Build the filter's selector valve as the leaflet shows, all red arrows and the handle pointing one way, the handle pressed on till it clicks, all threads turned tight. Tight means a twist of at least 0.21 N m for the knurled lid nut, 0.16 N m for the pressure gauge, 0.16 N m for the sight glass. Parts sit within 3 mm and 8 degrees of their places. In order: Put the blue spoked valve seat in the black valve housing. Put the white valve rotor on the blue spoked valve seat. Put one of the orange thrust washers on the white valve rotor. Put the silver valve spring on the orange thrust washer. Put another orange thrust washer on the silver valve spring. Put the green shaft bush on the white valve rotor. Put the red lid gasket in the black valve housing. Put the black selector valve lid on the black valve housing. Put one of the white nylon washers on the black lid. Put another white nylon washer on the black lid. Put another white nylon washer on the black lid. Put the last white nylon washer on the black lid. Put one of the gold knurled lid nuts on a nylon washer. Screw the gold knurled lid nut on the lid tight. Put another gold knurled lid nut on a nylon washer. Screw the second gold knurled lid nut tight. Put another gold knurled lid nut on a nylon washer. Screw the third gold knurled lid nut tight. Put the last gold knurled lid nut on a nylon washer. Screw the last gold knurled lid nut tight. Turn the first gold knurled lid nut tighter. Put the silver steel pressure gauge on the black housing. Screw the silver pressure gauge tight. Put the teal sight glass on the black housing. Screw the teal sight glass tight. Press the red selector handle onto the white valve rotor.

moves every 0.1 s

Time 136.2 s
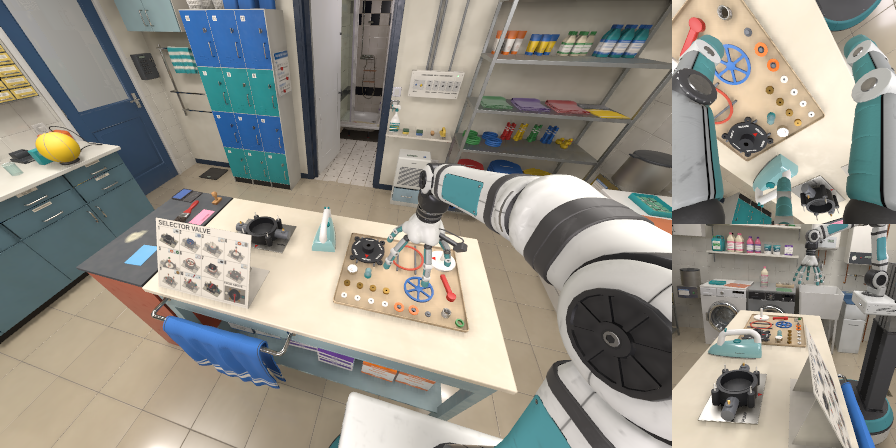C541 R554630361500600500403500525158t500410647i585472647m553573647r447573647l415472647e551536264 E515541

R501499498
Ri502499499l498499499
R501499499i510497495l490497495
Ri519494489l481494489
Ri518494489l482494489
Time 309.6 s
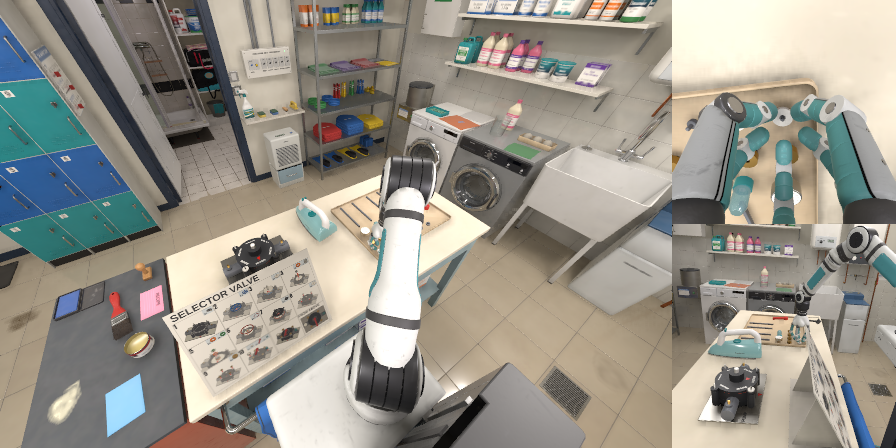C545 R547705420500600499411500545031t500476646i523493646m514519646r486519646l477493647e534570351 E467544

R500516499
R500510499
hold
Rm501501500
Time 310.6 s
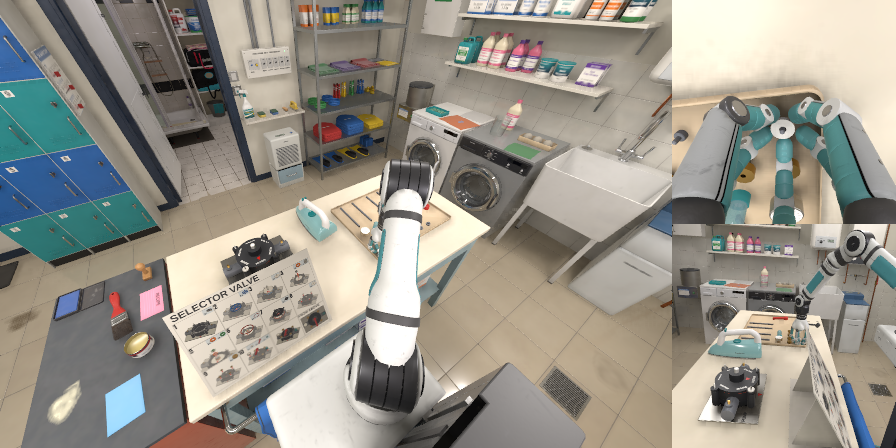C545 R547710420500600499411500545024t500480646i519494646m512516647r488516646l481494647e534573352 E467544

Rt500504500m497496500r503496500l505502500
Ri499500500m497496500r503496500l501500500
Rt500502499i496501498m498497498r502497498l504501498
Rt500506496i490503494m494492494r505492494l510503494
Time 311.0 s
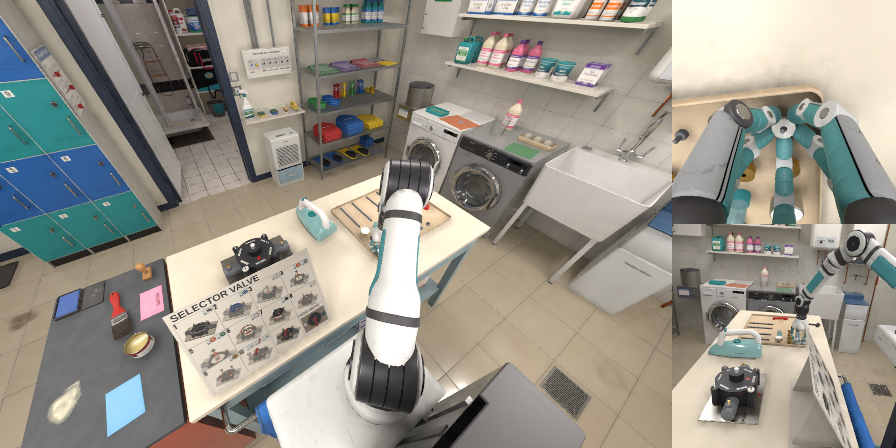C545 R547710420500600499411500545019t500481647i518494647m510514648r490514648l483495647e534573352 E467544

Rt500510494i485505491m491488491r508488491l516505491
Rt500511494i485505491m491488491r509488491l516505490
Rl516504491
Rt500510495r509490493
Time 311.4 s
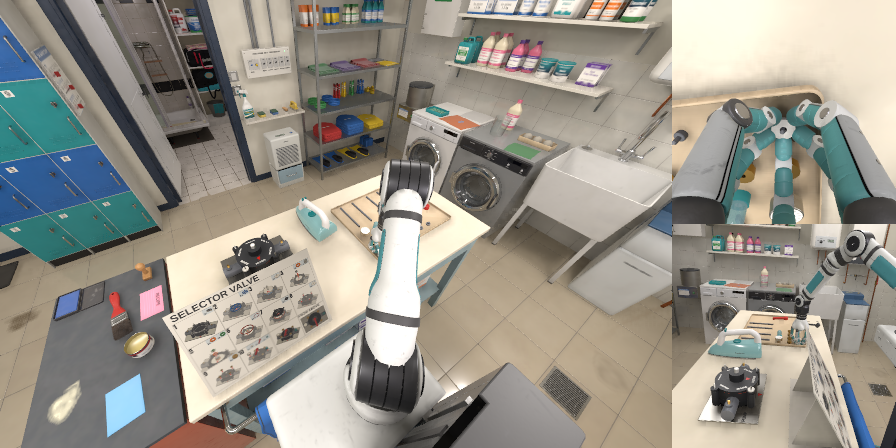C545 R547710420500600499411500545017t500482646i517495646m510512646r490513646l484496646e534573352 E467544

hold
Rl515503491
R500498499
R500491499
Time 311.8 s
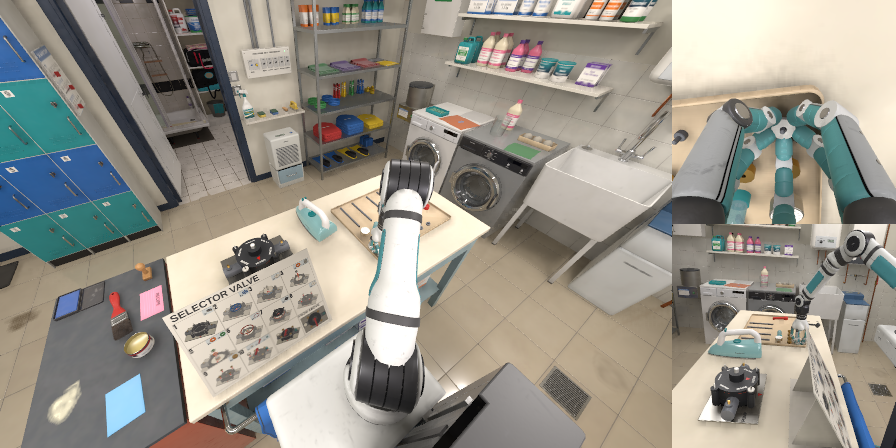C545 R547710420500600499411500545017t500482646i517495646m510512646r491513646l484496646e534573352 E467544

R499482499i485503492m490490492l516502491
R497472498
R494465497
R486460496
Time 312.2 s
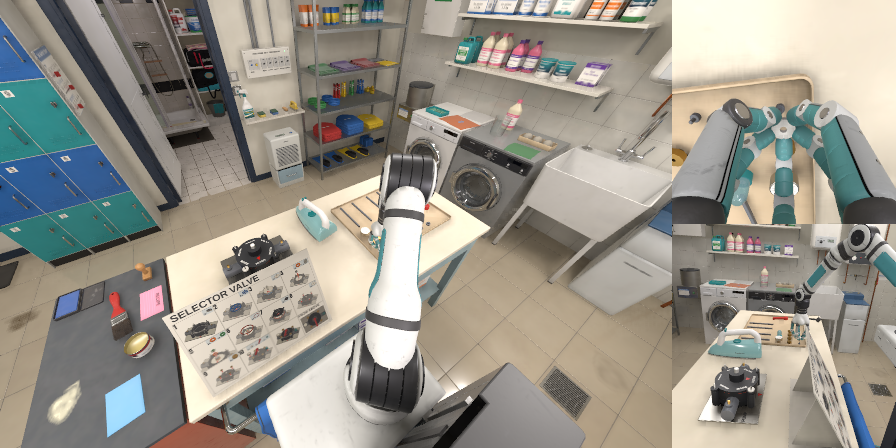C545 R546700420500600499411500545017t500482646i517495646m510512646r491513646l484495646e532566348 E467544

R476458495
R465462494500501500500
R457469492
R452477491i485503492l516501492
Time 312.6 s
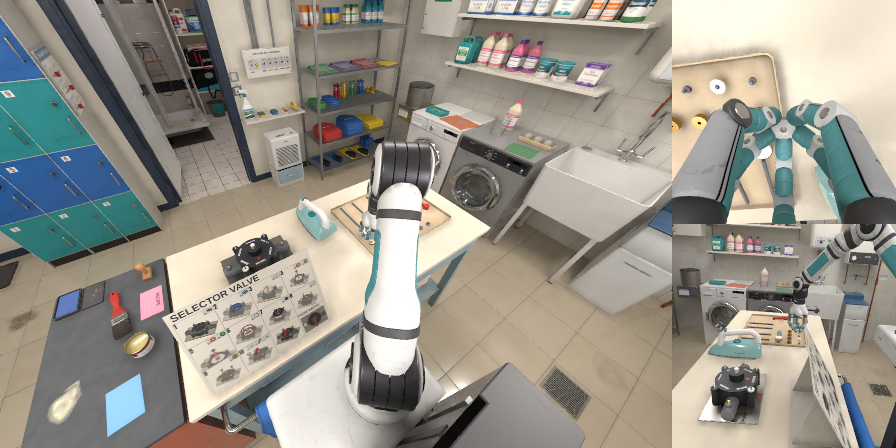C545 R532684418500600500411500546017t500482646i517495646m510512646r491513646l484495646e525556340 E467544

R450483491
R449488490499501501500
R449489490
R448491490
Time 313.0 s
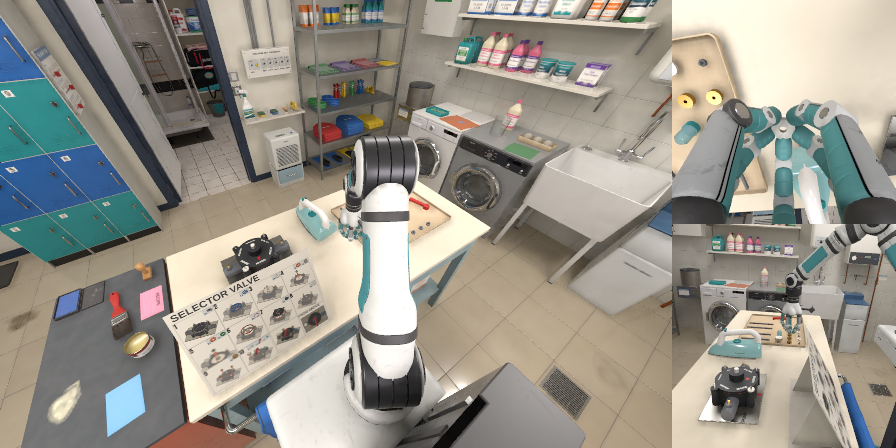C545 R510678414500600499412501547017t500482646i517494646m509512646r490513646l484494647e516552335 E467544

R448492491500501500500
R448493491
R448494491
R448495490
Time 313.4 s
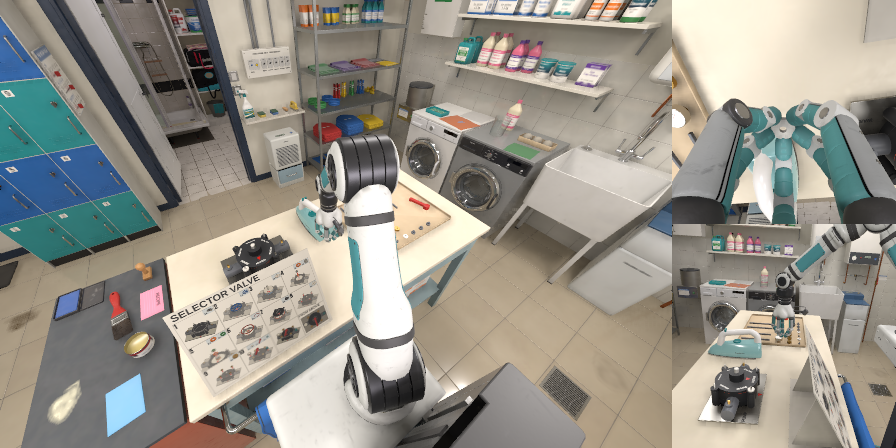C545 R487676410501600499412501548017t500482646i517494646m509512646r490513646l484494647e507551332 E467544

R448496490500501501500
R447497490t500511494i485502493m491490493r509491494l516503491
R448498491
R448499491500501501500
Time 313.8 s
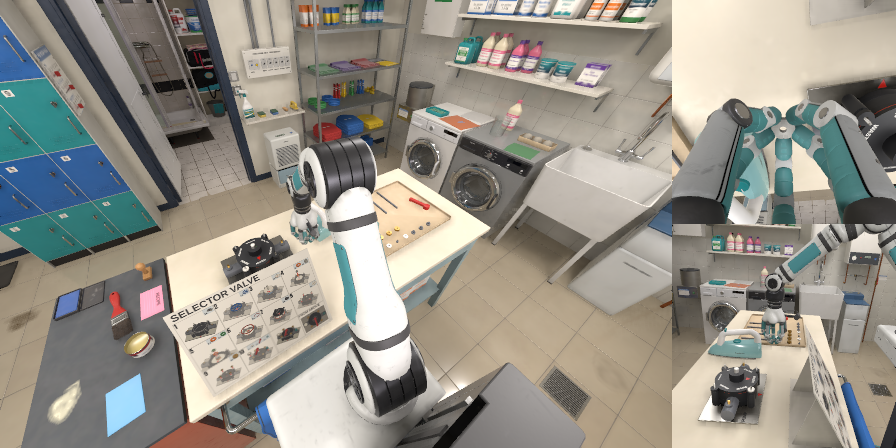C545 R465675406501600499412501548017t500482646i517494646m509512646r490513646l484495647e498552331 E467544

R448500491
R448503490
R450506491i485504491l516502491
R458513493
